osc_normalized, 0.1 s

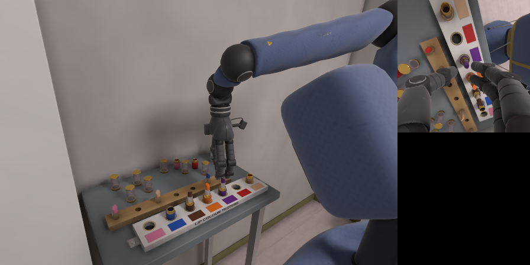R 496 -59 105, -10 -2 -100, -97 22 9, 26, tips 0 -25 177, 15 24 178, -15 23 178. Base. Camera -24 258 469, 85 -39 -37, -41 -91 2

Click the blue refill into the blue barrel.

[0.100, 0.029, -0.007, 0.004, -0.027, -0.026, 0.66, 0.000, 0.000, 0.000, 0.000, 0.000, 0.000, 0.000, 0.000, 0.000, 0.000, 0.000, 0.000]
